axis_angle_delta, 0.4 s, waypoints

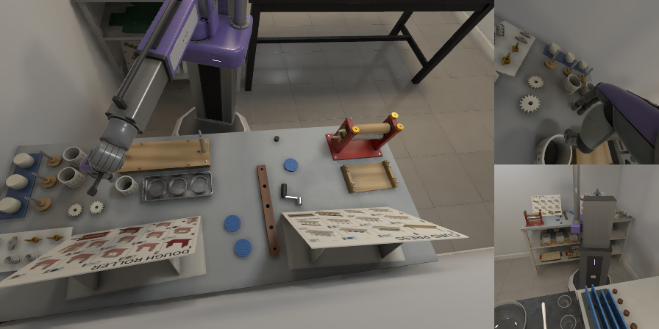R 709 -151 959, 0 0 -100, -19 -98 0, 36, tips 15 22 122, 24 73 123, 6 73 123, -9 31 79, -18 32 70. Base. Camera 933 317 1705, -44 -1 -90, -16 98 7

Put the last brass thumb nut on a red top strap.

position: -4.1 -9.4 -3.8; rotation: -0.03 -0.03 -1.00 7.9; gripper: 3.6; thumb: 0.0 0.0 0.0; ring: 0.0 -0.1 -0.1; little: 0.0 0.0 0.0
base: 0.0 0.0 0.0
